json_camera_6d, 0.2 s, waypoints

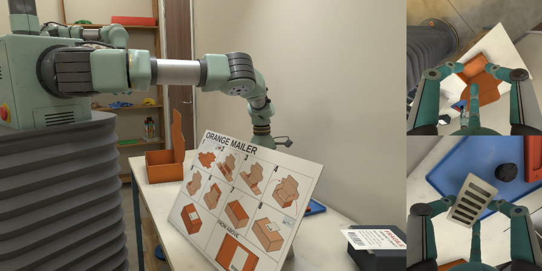R 216 140 1030, 8 98 21, -71 20 -67, 58, tips 0 -46 147, 25 21 145, -26 21 144. L -356 -194 1266, 3 97 22, -16 -22 96, 46, tips 0 31 146, 27 -15 146, -27 -16 147. Base. Camera 451, -2 -97 -23
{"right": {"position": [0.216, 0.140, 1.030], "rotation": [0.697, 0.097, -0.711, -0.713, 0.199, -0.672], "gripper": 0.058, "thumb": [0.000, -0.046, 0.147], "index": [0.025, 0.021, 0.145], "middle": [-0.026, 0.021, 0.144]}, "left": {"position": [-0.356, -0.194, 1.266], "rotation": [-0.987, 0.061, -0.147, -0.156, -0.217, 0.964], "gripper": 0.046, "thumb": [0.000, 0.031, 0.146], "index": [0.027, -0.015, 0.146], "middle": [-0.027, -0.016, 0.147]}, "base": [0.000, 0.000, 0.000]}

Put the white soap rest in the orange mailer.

{"right": {"position": [0.164, 0.051, 1.020], "rotation": [0.487, 0.138, -0.862, -0.871, 0.157, -0.467], "gripper": 0.044, "thumb": [0.000, -0.025, 0.143], "index": [0.021, 0.005, 0.141], "middle": [-0.022, 0.006, 0.142]}, "left": {"position": [-0.356, -0.194, 1.266], "rotation": [-0.987, 0.063, -0.146, -0.157, -0.216, 0.964], "gripper": 0.047, "thumb": [0.000, 0.032, 0.146], "index": [0.027, -0.015, 0.146], "middle": [-0.027, -0.016, 0.147]}, "base": [0.000, 0.000, 0.000]}
